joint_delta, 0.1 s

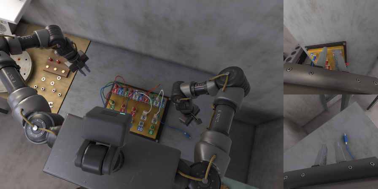R joints 84 12 -133 112 -76 -6 124, 340 -268 100, -18 -45 -88, -92 38 0, 21. L joints 99 61 -124 109 -58 13 21, 414 380 197, -13 -28 -95, 91 -42 0, 21. Torso joints 894. Base. Camera 83 -101 1238, 27 13 -95, 31 -95 -4

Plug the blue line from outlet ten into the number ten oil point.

R487435469427502604544500 L499500500499501500499500 B500500500
